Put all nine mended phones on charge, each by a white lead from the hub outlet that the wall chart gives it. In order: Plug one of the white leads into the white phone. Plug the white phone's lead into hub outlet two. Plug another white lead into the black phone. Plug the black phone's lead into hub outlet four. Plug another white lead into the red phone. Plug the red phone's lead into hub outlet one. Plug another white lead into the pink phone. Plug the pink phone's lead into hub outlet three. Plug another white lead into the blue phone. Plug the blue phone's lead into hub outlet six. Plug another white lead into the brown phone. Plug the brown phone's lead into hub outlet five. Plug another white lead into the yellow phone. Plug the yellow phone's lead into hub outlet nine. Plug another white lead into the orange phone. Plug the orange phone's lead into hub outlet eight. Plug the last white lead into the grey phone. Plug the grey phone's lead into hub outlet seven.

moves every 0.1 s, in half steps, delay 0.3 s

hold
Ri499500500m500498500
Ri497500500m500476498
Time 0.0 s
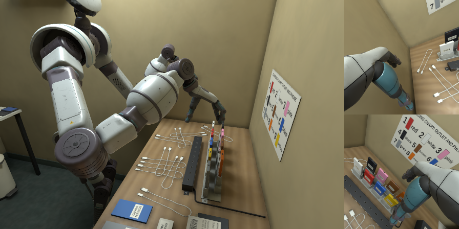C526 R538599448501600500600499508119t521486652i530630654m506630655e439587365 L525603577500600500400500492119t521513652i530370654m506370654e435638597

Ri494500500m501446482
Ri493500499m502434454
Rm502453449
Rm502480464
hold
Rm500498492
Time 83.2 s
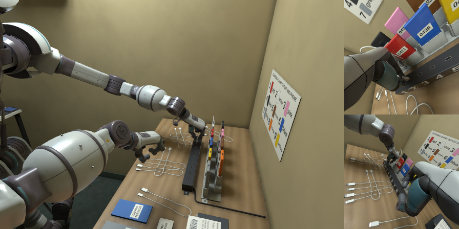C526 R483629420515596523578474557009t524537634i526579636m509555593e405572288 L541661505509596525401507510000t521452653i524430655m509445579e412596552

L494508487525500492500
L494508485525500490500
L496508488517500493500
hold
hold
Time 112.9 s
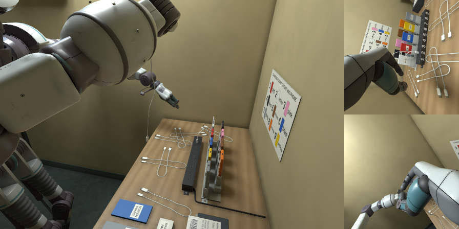C526 R479506449439526575577500563002t524541633i527571636m509555579e431533303 L508629552561576521450517585010t522464653i523420655m508446593e366549602

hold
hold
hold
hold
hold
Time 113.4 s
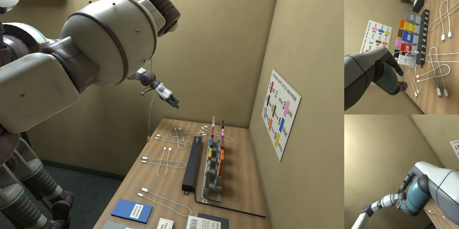C526 R479506449439526575577500563002t524541633i527571636m509555579e431533303 L508629552561576521450517585010t522464653i523420655m508446593e366549602

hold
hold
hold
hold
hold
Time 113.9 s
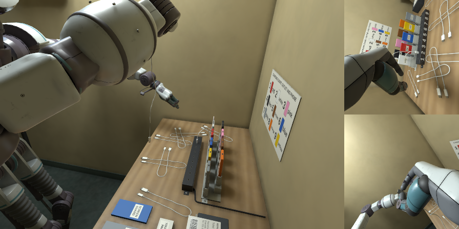C526 R479506449439526575577500563002t524541633i527571636m509555579e431533303 L508629552561576521450517585010t522464653i523420655m508446593e366549602

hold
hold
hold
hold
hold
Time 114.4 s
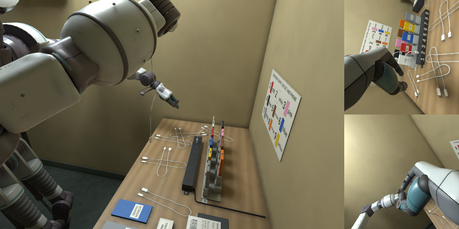C526 R479506449439526575577500563002t524541633i527571636m509555579e431533303 L508629552561576521450517585010t522464653i523420655m508446593e366549602

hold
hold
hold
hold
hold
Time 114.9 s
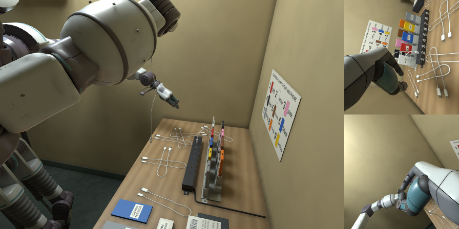C526 R479506449439526575577500563002t524541633i527571636m509555579e431533303 L508629552561576521450517585010t522464653i523420655m508446593e366549602

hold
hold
L493502491
L482504476500502500500
R498504498500502500500 L468506458500504500500
R493510497500504500500 L455508440500504500500
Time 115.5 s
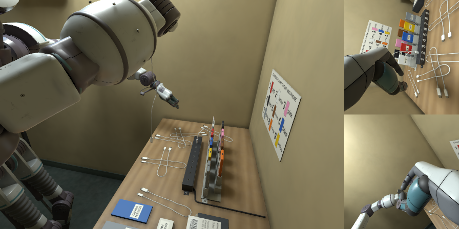C526 R479506449439526575577500563002t524541633i527571636m509555579e431533303 L508629551561576521450517585010t522464653i523420655m508446593e365550602

R491520495500508500500 L442510423500506500500
R487528496500512500500 L435510412500506500500
R485536494500516500500 L432510409500506500500
R483542492500518500500 L432512409500506500500
R483544492500520500500 L434512409500508500500
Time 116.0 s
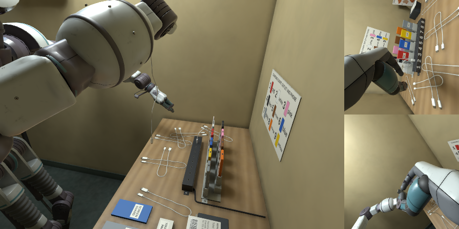C526 R478509449442526577580500560002t524541633i527571636m509555579e428534300 L496632536562576518453517587010t522464653i523420655m508446593e359557603

R483544494500520500500 L434512409500508500500
R483544494498518500500e463476469 L432512411500508500500
R483544494498518500500 L432512409500508500500
R483542494500518500500 L434512409500506500500
R485546492500518500500 L435514412500506500500e510538486
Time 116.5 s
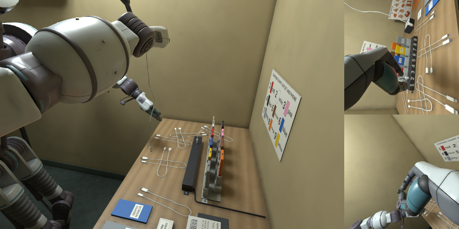C526 R474521448456526586589500545002t524541633i527571636m509555579e418532291 L478635510563576515459517590010t522464653i523420655m508446593e355566602

R487540494498516498500 L442510422500506500500
R491536495498514498500 L452508434500506500500
R492534497498510500500e484440498 L457510440
R492538499498506500500e494480501 L461512443500504502500
R494540499498504500500e499528494 L467512442
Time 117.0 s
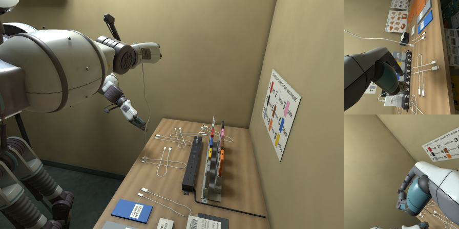C526 R471532446471526592595500530002t524541633i527571636m509555579e410521286 L461637487564576511464517592010t522464653i523420655m508446593e357576598

R497544496498504502500e503552495 L471520442500504502500
R501542496500504500500t503508497m500501499e501552494 L486530433500504500500
R500544498e502546498 L501544425500504500500
R500540502e504536499 L516554431
R500528502e502526500 L526552442
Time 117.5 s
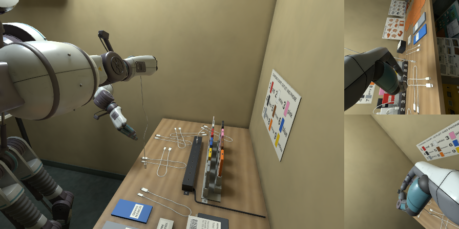C526 R469543446475526593597501525002t524541633i527571636m509555579e410526285 L452641471564576509467516593010t522464653i523420655m508446593e362589591

R500518500e500516500 L524540458
R500510500e500510500 L514524474
R498508500e500506500 L504512487
Re500502500
hold
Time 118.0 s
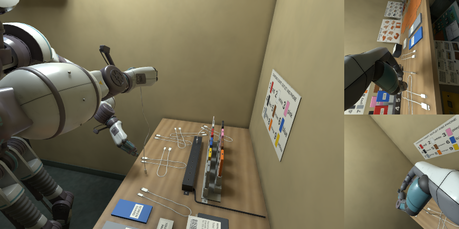C526 R470551445476526593597500525003t525541634i527571636m509556579e410533284 L457654455564577508468516594010t522464653i523420655m508446593e371603579

hold
hold
hold
L506514501498508500500
L514532498498516500500
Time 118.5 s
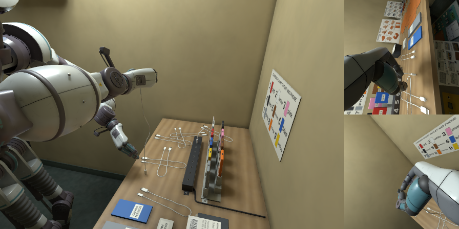C526 R469552446476526593597500525003t525541634i527571636m509556579e410533285 L457655454564577508469516594010t522464653i523420655m508446593e371603579

L520552485498520502500
L524562470498522502500
L525556464498514502500
Rt500508496 L527540464
L527526474500502500500
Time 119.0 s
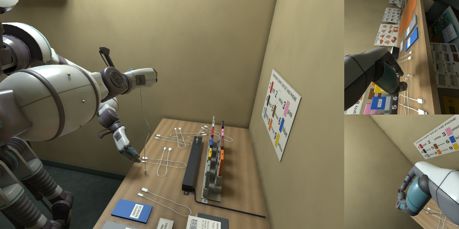C526 R469552446476526593597500525003t525541634i527571636m509556579e410533285 L460663451564577500480517596010t522464653i523420655m508446593e376602577

L527514490
L522508499
L514504500
L508502501
hold
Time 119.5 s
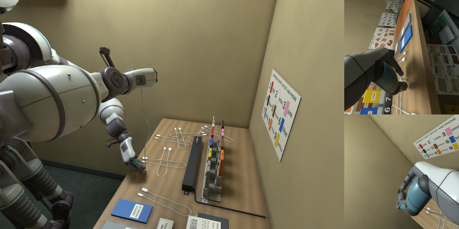C526 R469552445476526593597500525003t524541633i527571636m509556579e410533284 L468672445564577497484517597010t522464653i523420655m508446593e382606571

hold
hold
hold
L496502499499500496500t500498500i500502500
L494502499499502492500t500495500i501505500
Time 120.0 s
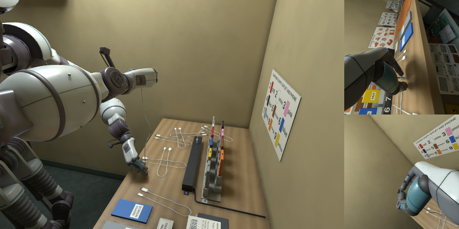C526 R469552446476526593597500525003t524541633i527571636m509556579e410533285 L469672445563577497484517597010t522464653i523420655m508446593e383606571

hold
Lt500496500i501505500
Lt500496500i500505500
Lt500496500i500505500
Lt499496500i500505500
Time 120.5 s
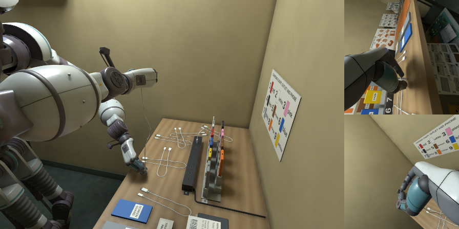C526 R469552446476526593597500525003t524541633i527571636m509556579e410533284 L468672445566575496486518597003t522459653i524425655m508446593e380608571

Lt500496500i501505500
Lt500499500i500502500
Lt501496498i501505498m500500499
Lt501492497i501508496m500501496
Lt501489496i502510496
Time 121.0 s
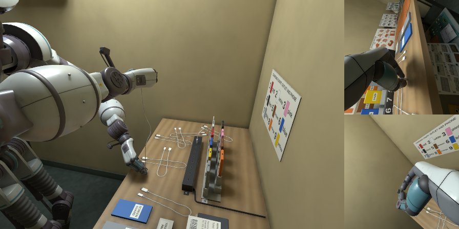C526 R469552446476526593597500525003t524541633i527571636m509556579e410533285 L468672445566575496486518597000t521455654i524431656m508446593e380608571

Lt501490497m500500496
R500498500 L500498500500498500500t501489497i502511497m500500496
R500492500500506500500 L500486498500494500500t501488497i502513496m500500496
R501484496500514500500 L500468498498488500500t501488496i502513495m500500496
R504472489500526500500 L502442498498478502500t501487496i502513495m500500496e499508494
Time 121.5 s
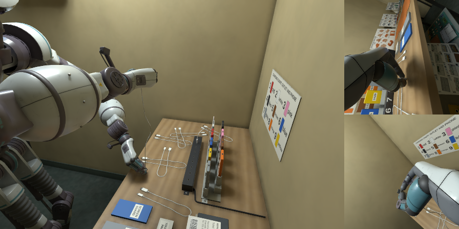C526 R469552446476526593597500525003t524541633i527571636m509556579e410533285 L469672445566575496485518597000t522454653i525432655m508446587e380608571

R510456486500538500500e496548499 L506420497499470504500m500500496e506510489
R525444492500544500500e518526514 L521406505499464506500e517512479
R543436504502542498500e543510532 L537406515497460507500m500499497e528508474
R563436519502536498500e564498549 L563412527499460506500e540500472
R583438528500530500500e576486562 L582424537499462506500e549492473
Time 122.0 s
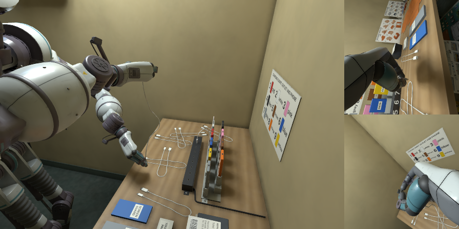C526 R473542443502527596600501498003t524541633i527571636m509556579e410544285 L470655445563577509464519591000t522454653i525432655m508446581e381610568

R594438535500524500500e581478569 L593430543499464506500e555484474
R597438539500522500500e580474575 L595434545499466506500e555482474
R595436539500522500500e576470578 L596434547499466504500e556478472
R595436539500522500500e568468579 L596434547499466504500
R597440540498522500500e565468584 L598436546499468504500
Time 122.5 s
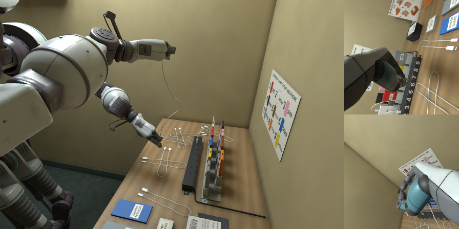C526 R496525450527526593596500472003t524541633i527571636m509556579e428540301 L491635456551581527434518573000t522454653i525432655m508445579e394607561

R597444542498522498500e561466588 L600440548499470504500
R601456544500520498500e555472589 L600454550501472504500
R604470548500518500500e552480592 L603468552501474504500
R606484551500516500500e548484594 L606480551498476502500
R609494555500514498500e544488597 L607492553498480500500
